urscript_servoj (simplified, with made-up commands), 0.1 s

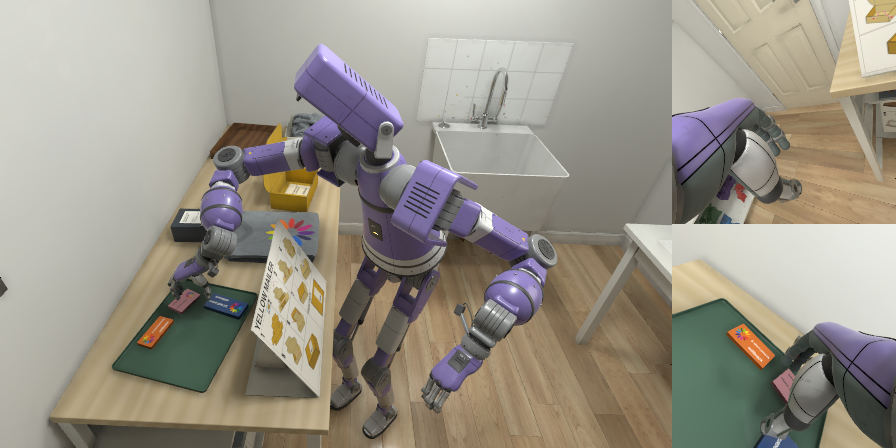R joints 92 51 -93 105 38 -86 106, 521 -263 912, 0 0 -100, 71 -70 0, 70, tips 15 5 125, 21 89 125, 4 89 125, -13 90 122. L joints -37 32 50 135 65 -55 -12, 251 402 923, 9 -1 -100, -99 9 -9, 41, tips 15 -19 124, 21 -75 125, 4 -75 125, -12 -75 122. Torso joints 478. Base. Camera 795 607 1796, -56 -58 -60, -73 68 3
right: servoj([1.6063, 0.8877, -1.6173, 1.8287, 0.6657, -1.5000, 1.8541])
right: rq_move(69)
right: set_thumb([0.015, 0.005, 0.125])
right: set_index([0.021, 0.089, 0.125])
right: set_middle([0.004, 0.089, 0.125])
right: set_ring([-0.013, 0.090, 0.122])
left: servoj([-0.6442, 0.5613, 0.8762, 2.3529, 1.1288, -0.9550, -0.2150])
left: rq_move(147)
left: set_thumb([0.015, -0.019, 0.124])
left: set_index([0.021, -0.075, 0.125])
left: set_middle([0.004, -0.075, 0.125])
left: set_ring([-0.012, -0.075, 0.122])
set_torso([0.478])
set_base([0.000, 0.000, 0.0000])

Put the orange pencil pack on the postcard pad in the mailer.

right: servoj([1.6079, 0.8931, -1.6164, 1.8382, 0.6659, -1.5042, 1.8556])
right: rq_move(70)
right: set_thumb([0.015, 0.004, 0.125])
right: set_index([0.021, 0.090, 0.125])
right: set_middle([0.004, 0.090, 0.125])
left: servoj([-0.6485, 0.5575, 0.8800, 2.3544, 1.1320, -0.9537, -0.2197])
left: set_middle([0.004, -0.074, 0.125])
left: set_ring([-0.013, -0.076, 0.122])
set_base([0.015, 0.002, 0.0505])
